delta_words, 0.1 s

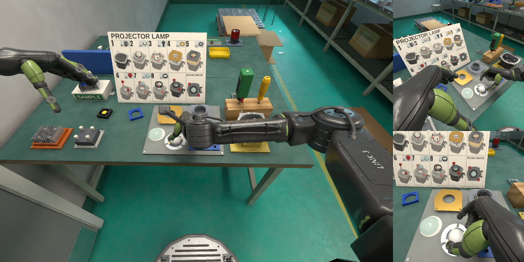R -80 480 391, -55 82 16, 28 1 96, 33, tips 15 13 124, 15 79 125, 6 44 74, -10 40 66, -21 39 60. L -297 266 337, 54 82 -21, -35 -1 -94, 96, tips 15 12 123, 21 -106 124, 4 -106 125, -13 -107 122, -28 -104 102. Base. Head -1 51. Camera 553, 0 78 63, 100 0 0

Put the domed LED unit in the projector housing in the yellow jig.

R down 12 away 1 tipaway 0 open 8t500495500i500507500m500500501r500500501l500500500 L right 0 tipaway 0 B500500500
